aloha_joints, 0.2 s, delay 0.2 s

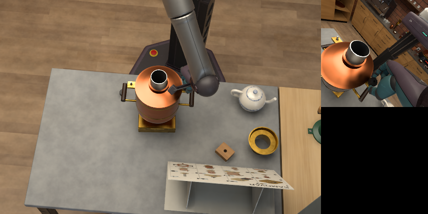R joints -11 70 32 76 146 -82 11, 450 189 1061, 0 0 -100, -75 -66 0, 13, tips 15 27 124, 15 65 125, 6 45 62, -10 43 56, -22 42 51. Torso joints 974. Base. Camera 1236 417 2571, -40 -16 -90, -44 90 3
[-0.197, 1.214, 0.552, 1.330, 2.548, -1.434, 0.192, 0.14, 0.015, 0.027, 0.124, 0.015, 0.065, 0.125, 0.006, 0.045, 0.062, -0.010, 0.043, 0.056, -0.022, 0.042, 0.051, 0.974, 0.000, 0.000, 0.000]

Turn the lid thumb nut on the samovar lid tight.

[-0.282, 1.140, 0.549, 1.537, 2.168, -1.338, -0.165, 0.17, 0.015, 0.025, 0.124, 0.015, 0.068, 0.125, 0.006, 0.045, 0.062, -0.010, 0.043, 0.055, -0.022, 0.042, 0.051, 0.974, 0.000, 0.000, 0.000]
